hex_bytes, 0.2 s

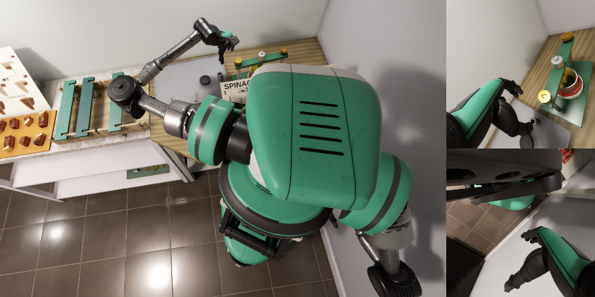R 350 993 107, 24 46 -86, -3 89 46, 96, tips 15 -12 123, 21 106 124, 4 106 125, -13 107 122, -28 104 102. L -44 734 754, 1 100 0, -42 1 -91, 66, tips 15 -6 124, 23 -87 125, 6 -87 125, -10 -40 66, -22 -39 59. Base. Camera 1778, -7 91 40, 100 8 0

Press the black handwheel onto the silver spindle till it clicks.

80080080080080080000080080080080080080080080080080080080080080080076083C8467EA80C61F513800800800800800800800800800800800800800800800800800800
